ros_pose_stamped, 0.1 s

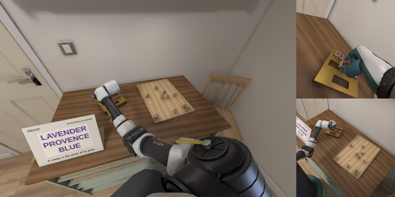R 691 -202 925, 18 -2 -98, 98 -1 18, 10, tips 16 29 124, 16 63 125, 6 45 63, -10 43 56, -22 42 51. Base. Head -40 42. Camera 69 -56 1470, 55 -47 -69, -64 -77 2
pose: {position: {x: 0.6915, y: -0.2020, z: 0.9248}, orientation: {x: 0.710, y: 0.698, z: 0.060, w: 0.071}}
gripper: {position: 0.0096}
thumb: {thumb_x: 0.0162, thumb_y: 0.0293, thumb_z: 0.1243}
index: {index_x: 0.0159, index_y: 0.0627, index_z: 0.1253}
middle: {middle_x: 0.0062, middle_y: 0.0453, middle_z: 0.0627}
ring: {ring_x: -0.0101, ring_y: 0.0431, ring_z: 0.0558}
little: {little_x: -0.0220, little_y: 0.0420, little_z: 0.0511}
base: {forward: 0.0000, left: 0.0000, turn_left: 0.000}
head: {pan: -0.698, tilt: 0.740}

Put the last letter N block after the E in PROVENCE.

pose: {position: {x: 0.6915, y: -0.2027, z: 0.9110}, orientation: {x: 0.708, y: 0.700, z: 0.060, w: 0.071}}
gripper: {position: 0.0000}
thumb: {thumb_x: 0.0181, thumb_y: 0.0465, thumb_z: 0.1192}
index: {index_x: 0.0183, index_y: 0.0458, index_z: 0.1193}
middle: {middle_x: 0.0061, middle_y: 0.0454, middle_z: 0.0629}
ring: {ring_x: -0.0102, ring_y: 0.0434, ring_z: 0.0556}
little: {little_x: -0.0217, little_y: 0.0420, little_z: 0.0513}
base: {forward: 0.0001, left: 0.0001, turn_left: 0.000}
head: {pan: -0.695, tilt: 0.739}
